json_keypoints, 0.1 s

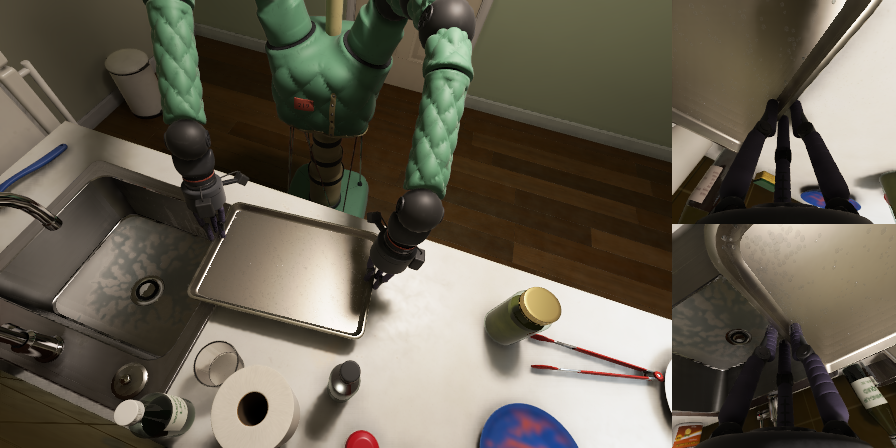R 705 -116 961, 26 9 -96, 0 100 9, 17. L 732 273 959, 16 -15 -98, -84 50 -22, 17. Camera 1043 216 1667, -52 -7 -85, -22 97 5
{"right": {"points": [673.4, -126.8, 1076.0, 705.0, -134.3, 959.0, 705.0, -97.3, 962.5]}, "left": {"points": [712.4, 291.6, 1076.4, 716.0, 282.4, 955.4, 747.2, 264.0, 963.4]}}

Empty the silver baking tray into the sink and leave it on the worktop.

{"right": {"points": [658.1, -71.8, 1076.0, 688.6, -70.9, 959.5, 688.7, -51.0, 961.4]}, "left": {"points": [703.3, 345.5, 1077.6, 714.2, 333.9, 958.2, 730.9, 323.4, 962.4]}}
